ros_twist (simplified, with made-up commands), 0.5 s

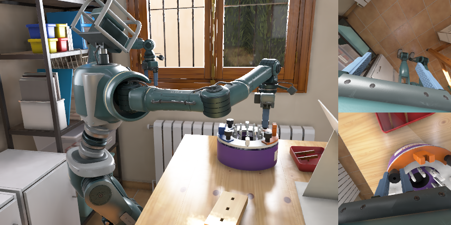R 502 -425 119, -2 1 -100, -70 -71 0, 25. L 384 324 186, 0 0 -100, 0 -100 0, 110. Base. Camera -310 -1176 465, 46 85 -27, 88 -48 -3

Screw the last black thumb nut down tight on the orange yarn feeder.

right_twist: {linear: {x: 0.000, y: -0.001, z: 0.000}, angular: {x: -0.03, y: 0.00, z: -2.06}}
right_gripper: {position: 0.018}
left_twist: {linear: {x: 0.000, y: 0.000, z: 0.000}, angular: {x: 0.00, y: 0.00, z: 0.00}}
left_gripper: {position: 0.110}
cmd_vel: {linear: {x: 0.000, y: 0.000}, angular: {z: 0.000}}
